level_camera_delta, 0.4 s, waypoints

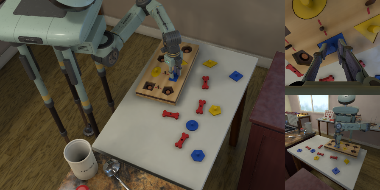R 20 1434 1290, 0 100 0, 75 0 66, 28. Base. Camera 1501, -8 78 63, 99 10 0

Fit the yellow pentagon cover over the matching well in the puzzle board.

R509478490 B500500500
